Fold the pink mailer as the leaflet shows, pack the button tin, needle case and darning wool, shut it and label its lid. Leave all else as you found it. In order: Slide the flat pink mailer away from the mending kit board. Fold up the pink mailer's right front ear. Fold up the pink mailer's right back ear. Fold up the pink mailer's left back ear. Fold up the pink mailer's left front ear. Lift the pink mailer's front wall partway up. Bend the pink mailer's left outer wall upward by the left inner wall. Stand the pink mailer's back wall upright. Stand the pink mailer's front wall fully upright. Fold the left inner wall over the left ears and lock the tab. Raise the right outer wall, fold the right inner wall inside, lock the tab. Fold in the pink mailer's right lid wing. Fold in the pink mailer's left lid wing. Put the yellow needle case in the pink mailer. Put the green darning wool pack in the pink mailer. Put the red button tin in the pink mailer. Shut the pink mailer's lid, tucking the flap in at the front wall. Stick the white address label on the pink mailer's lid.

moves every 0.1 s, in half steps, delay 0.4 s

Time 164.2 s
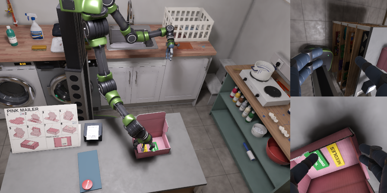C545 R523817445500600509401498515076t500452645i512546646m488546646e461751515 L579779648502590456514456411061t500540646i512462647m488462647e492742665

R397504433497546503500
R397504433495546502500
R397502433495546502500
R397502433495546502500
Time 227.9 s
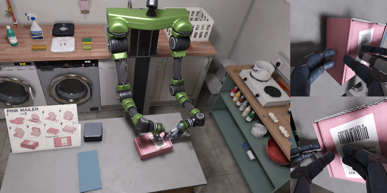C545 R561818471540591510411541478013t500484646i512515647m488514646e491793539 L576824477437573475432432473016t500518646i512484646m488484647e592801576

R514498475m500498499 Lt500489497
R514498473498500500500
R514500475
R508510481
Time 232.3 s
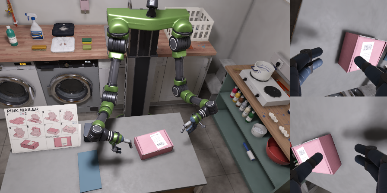C545 R498808439550587502414550491060t500461646i512538647m488538646e466783521 L599808480455585474427448457059t500538646i512462647m488462647e598799574

hold
hold
hold
hold
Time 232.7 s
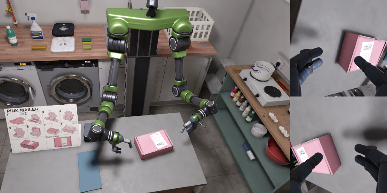C545 R498808439550587502414550491060t500461646i512538647m488538646e466783521 L599808480455585474427448457059t500538646i512462647m488462647e598799574

hold
hold
hold
hold
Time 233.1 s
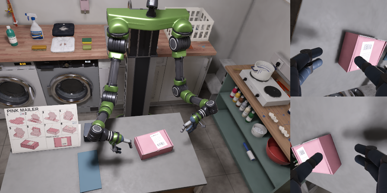C545 R498808439550587502414550491060t500461646i512538647m488538646e466783521 L599808480455585474427448457059t500538646i512462647m488462647e598799574

done
